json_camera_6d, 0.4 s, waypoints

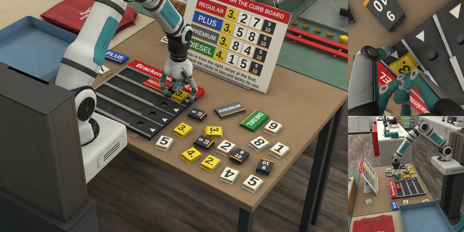R 14 -84 2080, -1 77 63, -81 -38 45, 58, tips 0 -58 148, -20 7 93, 18 24 148, -14 18 148, 13 4 121. Base. Camera 1280, 0 -78 -63
{"arm": {"position": [0.014, -0.084, 2.080], "rotation": [-0.593, 0.503, -0.628, -0.805, -0.385, 0.452], "gripper": 0.058, "thumb": [0.000, -0.058, 0.148], "index": [-0.020, 0.007, 0.093], "middle": [0.018, 0.024, 0.148], "ring": [-0.014, 0.018, 0.148], "little": [0.013, 0.004, 0.121]}, "base": [0.000, 0.000, 0.000]}

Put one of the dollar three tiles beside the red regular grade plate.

{"arm": {"position": [0.013, -0.088, 2.076], "rotation": [-0.593, 0.502, -0.629, -0.805, -0.383, 0.453], "gripper": 0.065, "thumb": [0.000, -0.058, 0.148], "index": [-0.020, 0.006, 0.093], "middle": [0.020, 0.026, 0.148], "ring": [-0.018, 0.025, 0.147], "little": [0.014, 0.005, 0.119]}, "base": [0.000, 0.000, 0.000]}
